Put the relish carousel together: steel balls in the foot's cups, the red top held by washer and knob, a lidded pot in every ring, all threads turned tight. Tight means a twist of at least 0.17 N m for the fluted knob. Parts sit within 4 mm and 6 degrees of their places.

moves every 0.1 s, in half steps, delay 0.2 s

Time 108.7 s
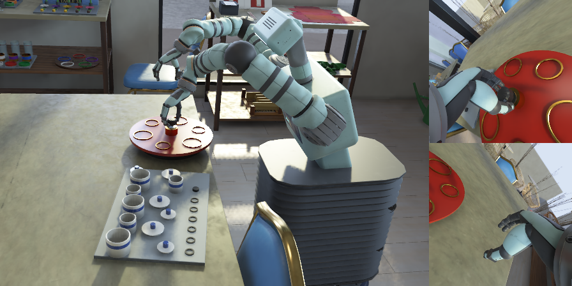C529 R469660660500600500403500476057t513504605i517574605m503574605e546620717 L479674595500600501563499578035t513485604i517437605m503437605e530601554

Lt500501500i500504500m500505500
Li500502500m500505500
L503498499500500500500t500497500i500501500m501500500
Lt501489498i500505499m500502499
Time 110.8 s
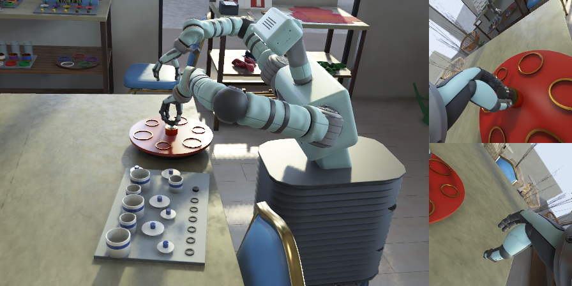C529 R469660659500600500403500476057t513504605i517574605m503574605e546620717 L479674595500600499572499431024t513479604i517442605m503444605e523621511

L503498499502600501500
L504498498502598501500
L505498499500586500500
L505498499500570500500t501484496i500512497
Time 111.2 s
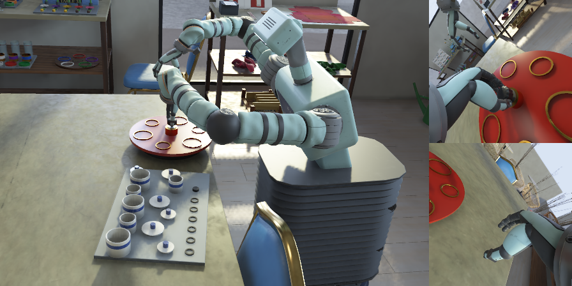C529 R469660660500600500403500476057t513504605i517574605m503574605e546620717 L479674595500600499506499400024t512479604i517442605m503444605e519636512

L504498498500540500500t500493498i500506499m500503499
L504498498500510500500t501500500i500499500m500499500
L504498498499494502500t501501500i500498500
L504498498499490502500t501501500i500498500m500498500
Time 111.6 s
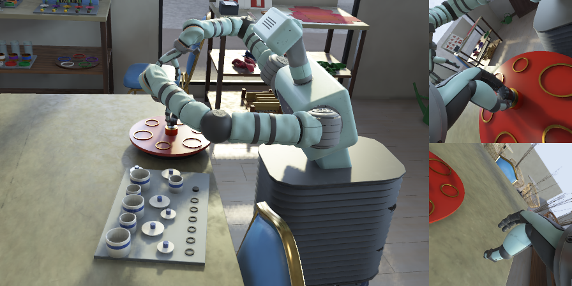C529 R469660660500600500403500476057t513504605i517574605m503574605e546620717 L479674595500600500456500410024t511480605i517442605m503444605e516640523

L504498498500476500500t501501500i500498500m500498500
L503498499500454500500t501503500i500496500m500496500
L502498497500432500500t501506500i500495500m500494500
L502496497500414500500t501504500i500498500
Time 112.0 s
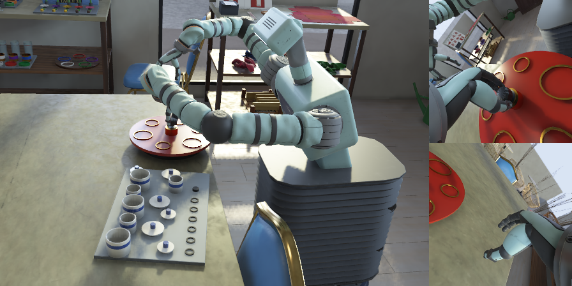C529 R469660659500600500403500476057t513504605i517574605m503574605e546620717 L479674595500600500465500406029t511482605i517439605m503441605e517640521

L503496499500406500500m501497500
L503496499500404500500i501500500
L503496499500404500500
L503494499502404501500
